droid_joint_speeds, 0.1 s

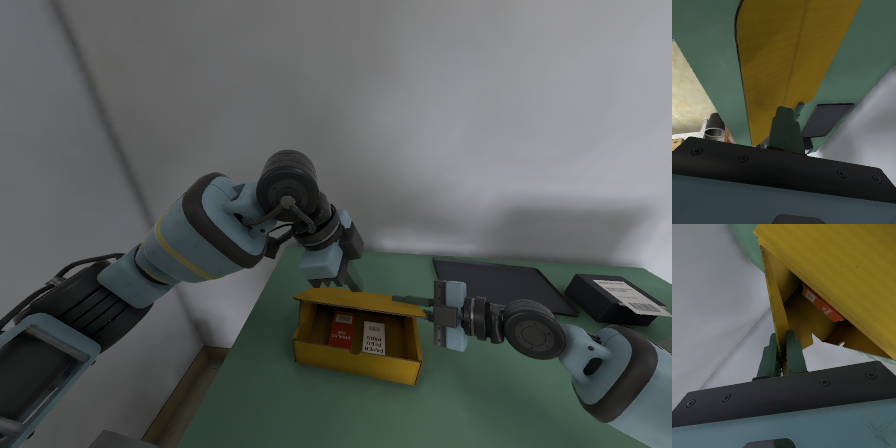R joints 82 51 -64 110 94 -26 98, 552 -84 136, 41 86 -30, -60 0 -80, 8. L joints 108 22 -58 104 -98 93 -23, 499 8 230, 19 -41 -89, 96 -12 26, 0. Torso joints 405. Base. Camera 204 10 499, 88 10 -47, 11 -99 0

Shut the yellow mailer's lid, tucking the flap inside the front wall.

[-0.01, 0.01, 0.00, 0.00, 0.01, 0.00, -0.01, 1.00, 0.00, -0.01, 0.00, 0.00, 0.00, 0.00, 0.00, 1.00, 0.000, 0.000, 0.000, 0.00]
